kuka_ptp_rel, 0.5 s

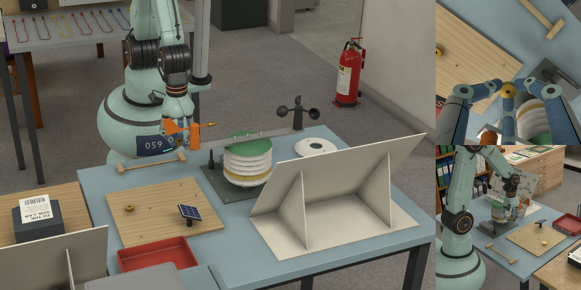R joints 2 4 131 1 36 -98, 324 -8 153, 1 1 -100, -9 100 1, 20, tips 0 -18 146, 16 9 146, -15 9 146. Torso joints 260. Base. Camera 1753 -447 979, -81 32 -49, 37 93 0

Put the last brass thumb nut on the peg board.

PTP_REL {A1 16.87, A2 14.59, A3 -3.71, A4 6.53, A5 -10.48, A6 -16.70}
GRIP(5.2)
